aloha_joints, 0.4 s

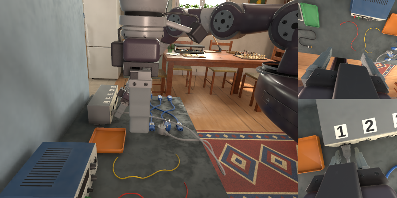R joints 45 88 -8 65 -126 -23 86, 525 -546 43, 46 0 -89, 1 -100 1, 45. L joints -32 25 16 94 0 45 32, 413 -35 299, 0 0 -100, 0 -100 0, 94. Torso joints 776. Camera 406 275 444, -2 -93 -37, -100 1 4
[-0.566, 0.433, 0.286, 1.632, 0.000, 0.789, 0.566, 1.00, 0.779, 1.542, -0.137, 1.128, -2.196, -0.409, 1.504, 0.47, 0.776]

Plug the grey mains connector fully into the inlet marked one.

[-0.564, 0.437, 0.285, 1.628, 0.001, 0.791, 0.563, 1.00, 0.778, 1.525, -0.134, 1.147, -2.208, -0.401, 1.513, 0.49, 0.776]
